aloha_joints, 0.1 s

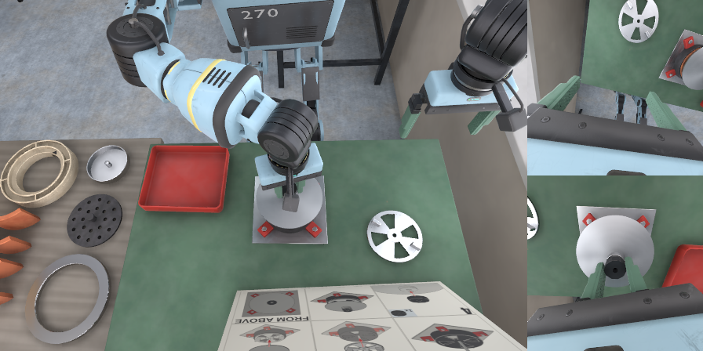R joints 124 4 -97 64 -81 88 -134, 578 1 964, 0 0 -100, 23 -97 0, 33. L joints 140 47 -98 94 -74 98 -133, 522 270 1076, 0 0 -100, 0 -100 0, 110. Torso joints 407. Base. Camera 850 -5 1569, -45 -7 -89, 1 100 -8
[2.439, 0.813, -1.707, 1.636, -1.285, 1.711, -2.317, 1.00, 2.168, 0.075, -1.688, 1.119, -1.408, 1.533, -2.338, 0.30, 0.407, 0.000, 0.000, 0.000]

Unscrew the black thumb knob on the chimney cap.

[2.439, 0.814, -1.707, 1.637, -1.285, 1.711, -2.317, 1.00, 2.168, 0.074, -1.685, 1.120, -1.408, 1.536, -2.370, 0.00, 0.407, 0.000, 0.000, 0.000]
